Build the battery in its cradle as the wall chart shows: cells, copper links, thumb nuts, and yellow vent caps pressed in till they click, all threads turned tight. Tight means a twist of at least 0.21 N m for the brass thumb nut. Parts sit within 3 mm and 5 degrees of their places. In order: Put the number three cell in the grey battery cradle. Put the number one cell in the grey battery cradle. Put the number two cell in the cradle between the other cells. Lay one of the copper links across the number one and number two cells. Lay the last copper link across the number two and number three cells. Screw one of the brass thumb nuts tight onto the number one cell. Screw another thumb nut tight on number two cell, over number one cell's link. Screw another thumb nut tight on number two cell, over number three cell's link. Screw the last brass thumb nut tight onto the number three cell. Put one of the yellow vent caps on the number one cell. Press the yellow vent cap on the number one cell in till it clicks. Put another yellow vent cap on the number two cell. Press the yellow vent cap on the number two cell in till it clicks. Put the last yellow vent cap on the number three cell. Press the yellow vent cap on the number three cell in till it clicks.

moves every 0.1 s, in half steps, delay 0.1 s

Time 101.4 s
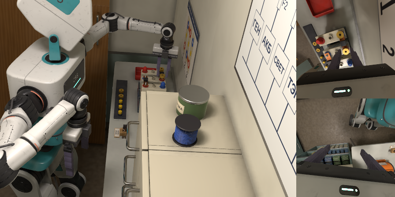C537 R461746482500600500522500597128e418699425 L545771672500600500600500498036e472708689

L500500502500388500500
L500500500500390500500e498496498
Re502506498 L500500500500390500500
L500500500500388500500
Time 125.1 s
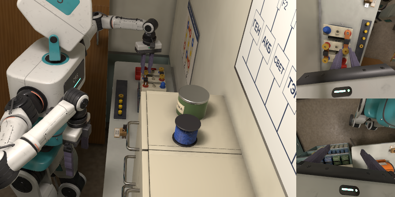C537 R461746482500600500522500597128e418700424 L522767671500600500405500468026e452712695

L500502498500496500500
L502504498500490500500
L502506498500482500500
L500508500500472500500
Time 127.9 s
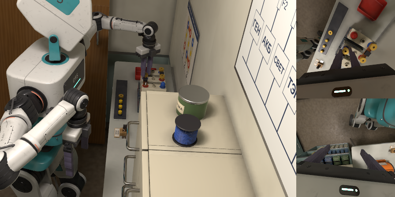C537 R461746482500600500522500597128e418700424 L522771671500600500583500555026e452712695

L502500502500614500500e500504498
L502500502500614500500
L504500503500616500500
L504500501500616500500
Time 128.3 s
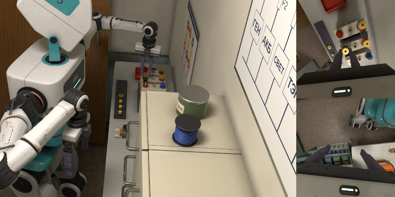C537 R461746482500600500522500597128e418700424 L522771671500600500596500471026e452712695

L504500501500606500510
L504500501500566498500
L502500500500524498500
hold
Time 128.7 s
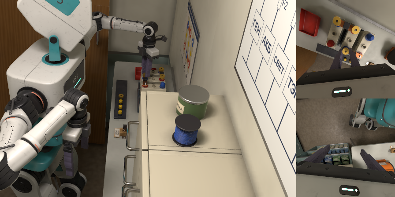C537 R461746482500600500522500597128e418700424 L522771671500600500553500415026e452712695

L501502492498492500500
L501500492498452500500
L501500492498410500500
Re500500498 L503498492498390500500e502506498
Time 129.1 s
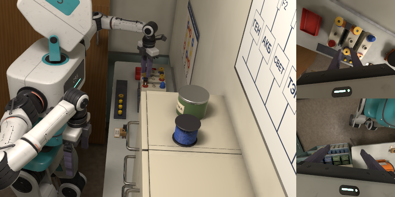C537 R461746482500600500522500597128e419700424 L522771672500600501564501423035e451712695

L500498498500386500500
L500498502500388500500
L498502502500388500500
L500500500500388500500
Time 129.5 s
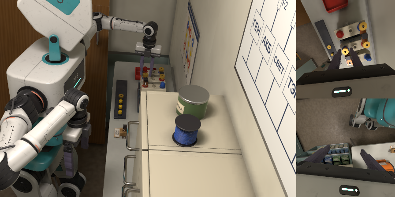C537 R461746482500600500522500597128e419700424 L522771671500600500600500496036e452712695

L500500500500388500500
L500500500500388500500
L500500500500388500500
L500500498500388500500e500506500
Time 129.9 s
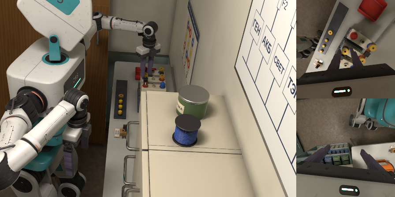C537 R461746482500600500522500597128e419700424 L522771671500600500568500573036e452712695

Re496496499 L509500497500388498500
L504506499500388502500e502502498
L502502500500388500500
L500500502500388498500
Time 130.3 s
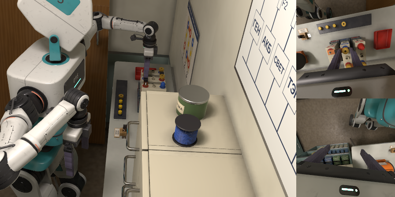C537 R462746482500600500522500597128e418700424 L522771671499600500489500599036e452712695

L502500502500388498500
L500502500500388500500
L498500500500388502500
L500500500500388500500
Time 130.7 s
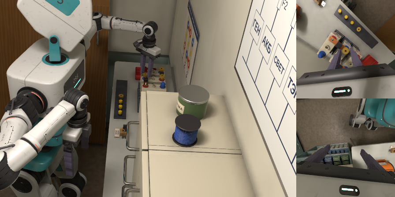C537 R461746482500600500522500597128e418700424 L522771671500600500418500557036e451712695

Re500500498 L500500500500388500500e500506500
L500500500500388500500
L502500500500396500483
L500502500500436500500
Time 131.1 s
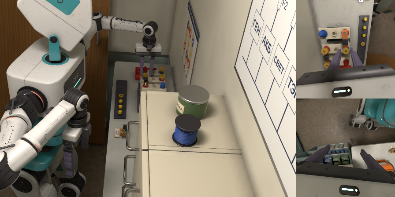C537 R461746482500600500522500597128e418700424 L522771671500600500403500475036e452712695

hold
hold
hold
L502498500500500498500
L502498500500500498493
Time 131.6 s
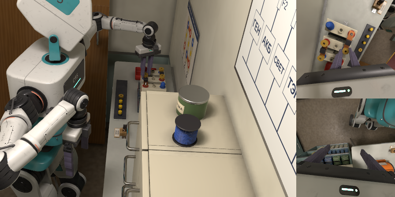C537 R461746482500600500522500597128e418700424 L522771671499600500414500448026e452712695

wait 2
L502498500500550498500
L502498500500598498500
L502498500500614500500
L502500500500614500500
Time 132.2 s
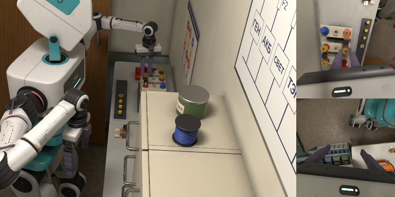C537 R461746482500600500522500597128e418700424 L522771671500600500401500483026e451712695

L502500500500614500500e500504498
Re496496499 L502500500500616500500
L502500500500616500500
L500500500500614500500e498502498
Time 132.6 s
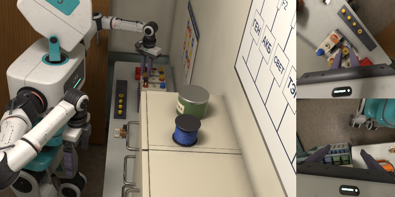C537 R461746482500600500522500597128e418700424 L522771671500600500424500565026e452712695

L500500500500616500500
L500500500500616500500
L500500502500616500500
L500500502500616500500
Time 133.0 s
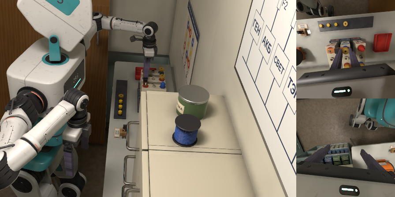C537 R461746482500600500522500597128e418700424 L522771671500600500502500600026e452712695

L500500502500616500500
Re500500498 L500502502500616500500e502506500
L499502504502616500500
L499502504502614500500
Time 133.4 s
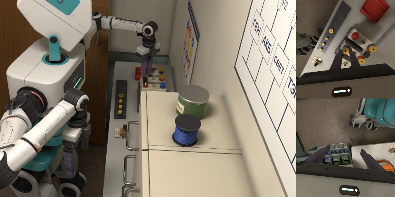C537 R461746482500600500522500597128e418700424 L522771671500600499578500562026e451712695

L501502504502614500500
L501502504502616500500
L501502504502616500500
L501502504502614500500
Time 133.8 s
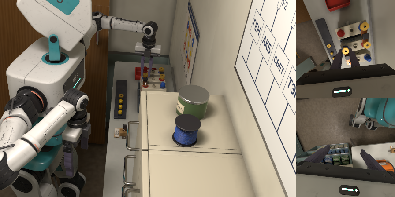C537 R461746482500600500522500597128e418700424 L522771671500600499598500479026e451712695

L503502505500614498500e500504498
L503502505500608498510
L502502502502568500500
L502502502502524500500
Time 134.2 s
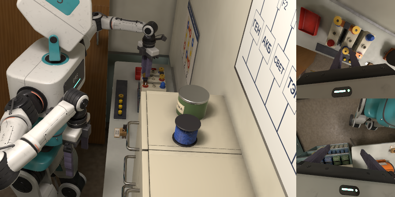C537 R461746482500600500522500597128e418700424 L522771671500600499549499413026e451712695

hold
L501502494498492498500
L501502494500452498500
L503500494500410500500
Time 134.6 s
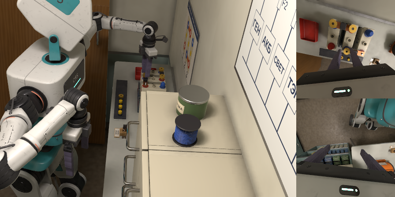C537 R461746482500600500522500597128e418700424 L522771672500600500542500409036e451712695

L503500492498390500500
L501500494498384500500
L498500500500386500500e498504498
L500500502500388500500
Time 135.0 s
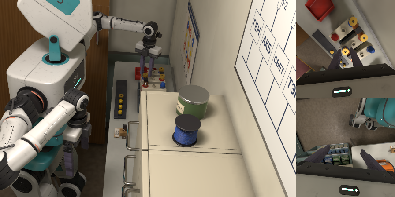C537 R461746482500600500522500597128e418700424 L522771671500600500593500463036e452712695

L500498500500386500500
L500500500500386500500
L500500500500388500500
L500500500500388500500
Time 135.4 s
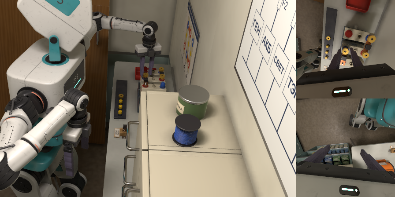C537 R461746482500600500522500597128e418700424 L522771671500600500588500547036e451712695

Re500500498 L500500500500388500500e502506500
L500500498500388500500
L500500498500388500500
L498502500500388502500
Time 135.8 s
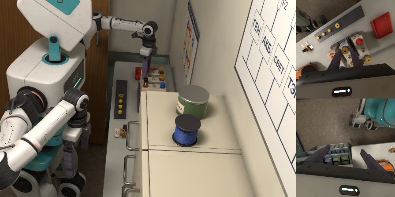C537 R461746482500600500522500597128e419700424 L522771671501600500522500598036e451713695

L500500500500386500500
L502500500500386500500
L500500500500388500500
L500500500500388500500
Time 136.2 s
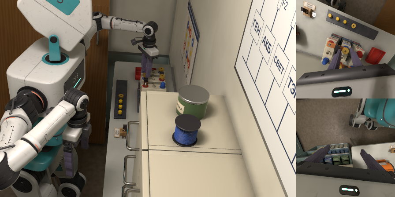C537 R461746482500600500522500597128e419700424 L522771671500600500440500580036e452712695

L500500500500388498500e498506500
Re494494499 L500500500500386498500
L500500500500386500500e498502500
L500500500498396500483
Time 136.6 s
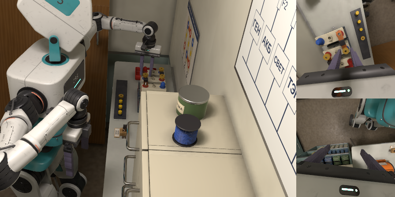C537 R461746482500600500522500597128e418700424 L522771671500600501400500506036e452712695

L500500500500436500500
L500500500500478500500
hold
hold
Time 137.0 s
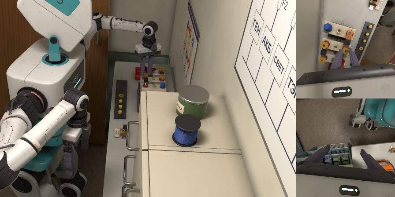C537 R461746482500600500522500597128e418700424 L522771671500600500410500457027e452712695

L502500500500500500492
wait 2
L502500500500550500500
L502500500500598500500
L502500500500614500500
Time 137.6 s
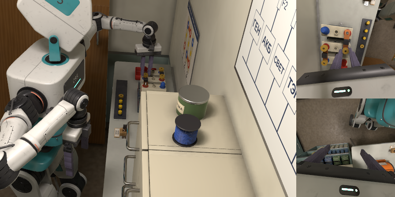C537 R461746482500600500522500597128e418700424 L522771671500600500402500481027e452712695

L502500500500616500500
L500500500500616500500
Re500500498 L500500500500614500500e500506500
L500500500500614500500
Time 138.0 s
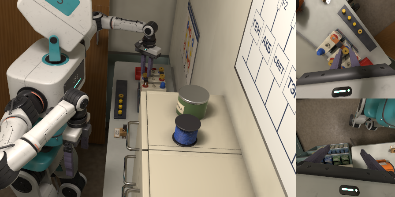C537 R461746482500600500522500597128e418700424 L522771671500600500423500564027e452712695

L500500500500616500500
L500502502500616500500
L500502502500614500500
L500502502500614500500
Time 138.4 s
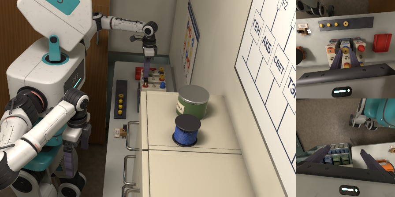C537 R461746482500600500522500597128e418700424 L522771671500600500500500600027e451712695

L500502502500616500500
L500502502500616500500e500504498
L500502502500614500500
L499502504502614500500
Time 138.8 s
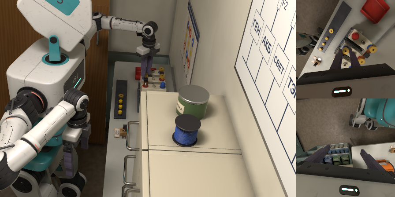C537 R461746482500600500522500597128e418700424 L522771671500600500577500563027e451712695

L499502504502616500500
L501502504502616500500
L501502504500614500500
Re500500498 L501502504500614500500e500506500
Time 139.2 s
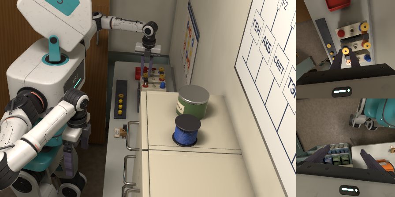C537 R461746482500600500522500597128e418700424 L522771671500600500598500481027e451712695

L501502504502616498500
L501502504502616498500
L502502502500606500510
L502502502500566500509
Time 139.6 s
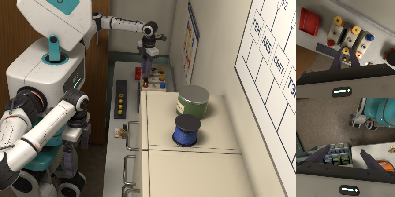C537 R461746482500600500522500597128e419700424 L522771671500600500548500413027e451712695

L502502502500524500500
hold
hold
hold
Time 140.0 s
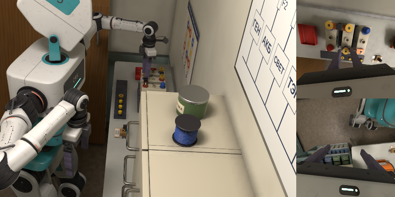C537 R461746482500600500522500597128e418700424 L522771671500600500530500405036e452712695

L500502500500490500500
L500502500500450500500
L500502500502406500500
L502502500502386500500
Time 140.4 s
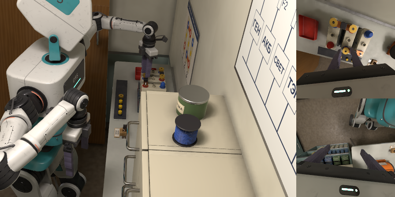C537 R461746482500600500522500597128e418700424 L522771671500600500554500416036e451712695

L502502500500384500500
L500502502500384500500e498506500
Re494494499 L500498502502384500500
L500498500502384500500e500502498
